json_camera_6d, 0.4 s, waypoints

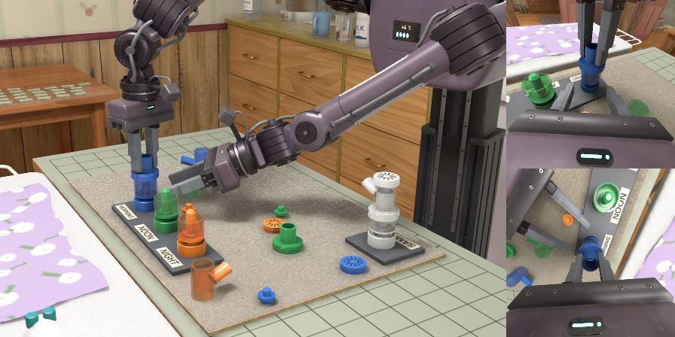R -196 -11 1189, -1 94 35, -65 26 -71, 25. L -144 30 1205, -92 36 14, 1 -35 94, 58. Base. Camera 1371, 1 -94 -35
{"right": {"position": [-0.196, -0.011, 1.189], "rotation": [0.760, 0.229, -0.608, -0.650, 0.259, -0.714], "gripper": 0.025}, "left": {"position": [-0.144, 0.030, 1.205], "rotation": [-0.387, -0.866, -0.317, 0.009, -0.347, 0.938], "gripper": 0.058}, "base": [0.000, 0.000, 0.000]}

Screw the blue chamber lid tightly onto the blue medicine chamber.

{"right": {"position": [-0.195, -0.014, 1.189], "rotation": [0.760, 0.229, -0.608, -0.650, 0.259, -0.714], "gripper": 0.019}, "left": {"position": [-0.144, 0.029, 1.205], "rotation": [-0.386, -0.867, -0.316, 0.009, -0.346, 0.938], "gripper": 0.058}, "base": [0.000, 0.000, 0.000]}
